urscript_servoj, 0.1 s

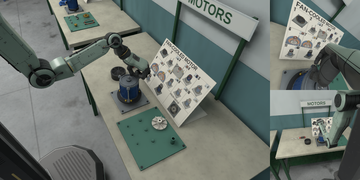R joints 9 9 95 -24 -76 41, 603 -155 141, -1 0 -100, 63 -77 -1, 1, tips 23 42 128, 25 71 131, 8 53 88, -13 49 79. Torso joints 840. Base. Camera 77 -704 835, 46 51 -72, 74 -67 0
servoj([0.1641, 0.1498, 1.6541, -0.4244, -1.3215, 0.7236])
rq_move(253)
set_thumb([0.023, 0.042, 0.128])
set_index([0.025, 0.071, 0.131])
set_middle([0.008, 0.053, 0.088])
set_ring([-0.013, 0.049, 0.079])
set_torso([0.840])
set_base([0.000, 0.000, 0.0000])

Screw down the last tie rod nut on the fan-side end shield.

servoj([0.2158, 0.1209, 1.6870, -0.3004, -1.2326, 0.4992])
rq_move(255)
set_thumb([0.022, 0.042, 0.129])
set_index([0.025, 0.066, 0.130])
set_middle([0.008, 0.052, 0.089])
